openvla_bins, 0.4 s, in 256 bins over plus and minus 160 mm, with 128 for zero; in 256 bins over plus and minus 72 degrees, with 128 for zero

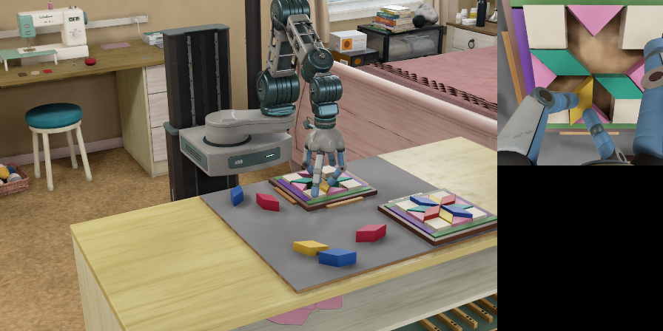R 212 38 1893, 3 92 38, 95 10 -31, 14, tips 0 -15 157, 111 0 148, 0 18 158, -111 0 149. Base. Camera 825, -3 -92 -38

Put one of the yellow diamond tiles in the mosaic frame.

128 131 128 128 128 128 0 128 127 129 128 128 128 128 128 128 127 128 127 128 128 128
